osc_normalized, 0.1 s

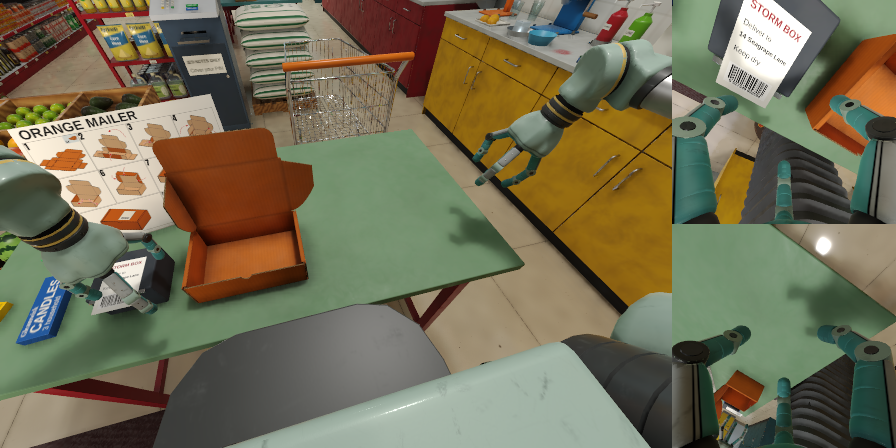R 461 -488 172, 18 29 -94, -98 3 -18, 85, tips 0 -50 146, 44 25 147, -44 25 147. L 389 286 128, 0 -1 -100, 89 -45 0, 113, tips 0 65 146, 56 -32 147, -56 -32 147. Base. Camera 99 -20 548, 62 -16 -77, -25 -97 0

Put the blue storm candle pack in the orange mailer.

[0.000, 0.000, 0.000, 0.000, 0.000, 0.000, -0.19, 0.000, 0.000, 0.000, 0.000, 0.000, 0.000, 0.000, 0.000, 0.000, 0.000, 0.000, 0.000, 0.000, 0.000, 0.000, -0.59, 0.000, 0.000, 0.000, 0.000, 0.000, 0.000, 0.000, 0.000, 0.000, 0.035, 0.189, -0.001]
